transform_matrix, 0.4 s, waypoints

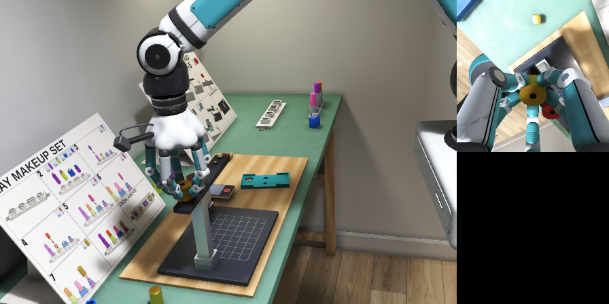R 599 70 240, 0 0 -100, -17 -99 0, 30, tips 0 -22 146, 22 -7 147, 13 19 146, -14 19 147, -23 -6 146. Base. Camera 343 847 670, 19 -89 -42, -98 -16 -10
matrix: 0.986 -0.166 -0.001 0.599 -0.166 -0.986 0.004 0.070 -0.001 -0.004 -1.000 0.240; gripper: 0.030; thumb: 0.000 -0.022 0.146; index: 0.022 -0.007 0.147; middle: 0.013 0.019 0.146; ring: -0.014 0.019 0.147; little: -0.023 -0.006 0.146
base: 0.000 0.000 0.000

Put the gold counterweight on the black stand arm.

matrix: 0.986 -0.166 0.000 0.599 -0.166 -0.986 0.004 0.070 -0.001 -0.003 -1.000 0.226; gripper: 0.015; thumb: -0.001 -0.013 0.142; index: 0.006 -0.001 0.138; middle: 0.006 0.008 0.140; ring: -0.003 0.004 0.138; little: -0.013 -0.002 0.141
